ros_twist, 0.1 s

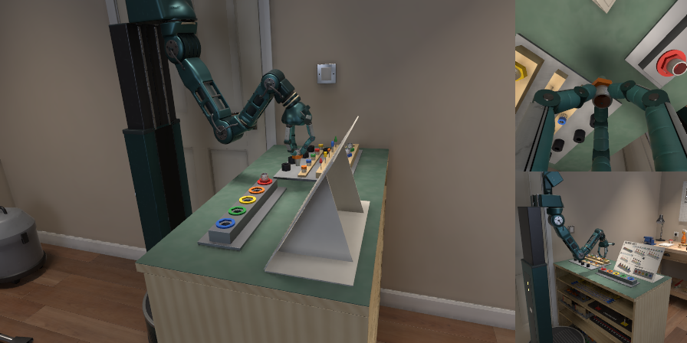R 523 -39 990, 0 0 -100, -98 -20 0, 17, tips 0 -16 151, 16 9 151, -15 9 152. Base. Camera 905 -1141 1332, -41 85 -33, 91 42 -7

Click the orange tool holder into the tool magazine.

twist: {linear: {x: -0.072, y: -0.206, z: -0.001}, angular: {x: -0.02, y: 0.00, z: -0.42}}
gripper: {position: 0.017}
thumb: {thumb_x: 0.000, thumb_y: 0.000, thumb_z: 0.000}
index: {index_x: 0.000, index_y: 0.000, index_z: 0.000}
middle: {middle_x: 0.000, middle_y: 0.000, middle_z: 0.000}
cmd_vel: {linear: {x: 0.000, y: 0.000}, angular: {z: 0.00}}
